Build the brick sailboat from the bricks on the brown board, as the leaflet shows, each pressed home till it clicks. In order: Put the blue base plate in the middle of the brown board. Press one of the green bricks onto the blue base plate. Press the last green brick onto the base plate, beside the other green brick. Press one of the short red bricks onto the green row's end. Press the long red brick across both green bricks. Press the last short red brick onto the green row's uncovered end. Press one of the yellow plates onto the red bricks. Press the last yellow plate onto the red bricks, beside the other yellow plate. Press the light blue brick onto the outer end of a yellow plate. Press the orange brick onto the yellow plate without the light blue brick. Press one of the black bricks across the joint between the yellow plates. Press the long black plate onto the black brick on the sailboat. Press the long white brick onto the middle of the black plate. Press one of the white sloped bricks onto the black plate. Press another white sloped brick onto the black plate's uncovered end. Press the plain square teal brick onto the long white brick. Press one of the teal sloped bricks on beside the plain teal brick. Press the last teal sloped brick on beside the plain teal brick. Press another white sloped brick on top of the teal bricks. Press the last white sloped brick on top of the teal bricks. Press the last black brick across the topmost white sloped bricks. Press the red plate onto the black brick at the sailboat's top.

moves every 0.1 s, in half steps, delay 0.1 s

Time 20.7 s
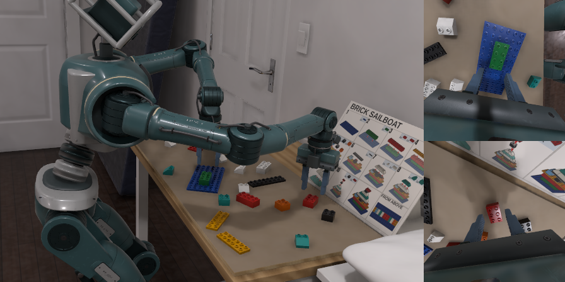C519 R580653579499600500587500450046e523600531 L504648617500600500401500511045e487573687

L521494602502490500500
L519498602502490500500
L521500602500492500500
L521502602500492500500
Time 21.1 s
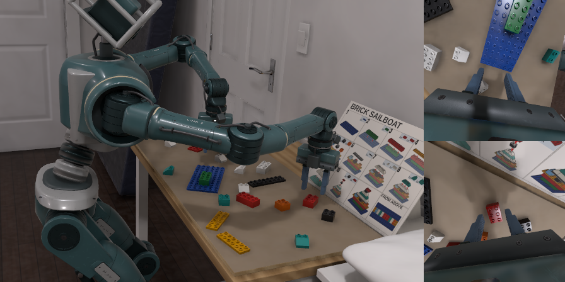C519 R580653579499600500587500450046e523600531 L508646640500600500400500504045e476572705

L521504600500490500500
L521508600502490500500
L521510600502490500500e456508536
L520514592500492500500e461506529
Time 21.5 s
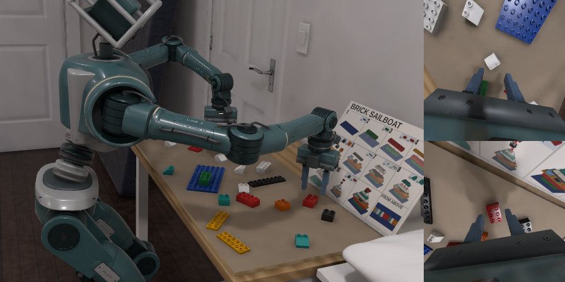C519 R580653579499600500587500450046e523600531 L513647662500600500400500497045e465575717

L519516584500492500500
L512520561
L507518539502496500500
L505512520
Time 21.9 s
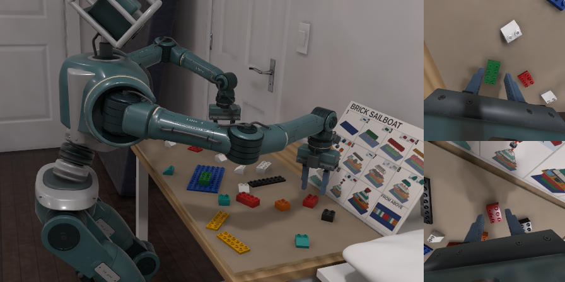C519 R580652579500600500587500450046e523600531 L517651680500600499400500492045e458577722

hold
L500500500
hold
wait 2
L500520498
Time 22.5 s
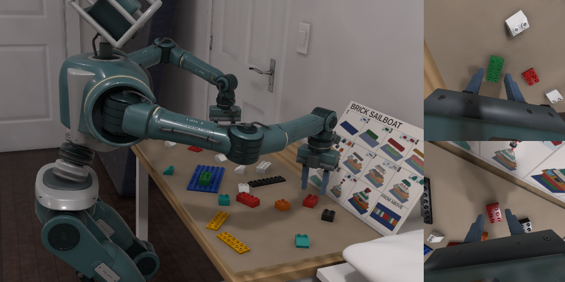C519 R580653579499600500587500450046e523600531 L517652683500600500400500490045e457578723

L502538498500500500493
L502536500
L500522502
L500510500
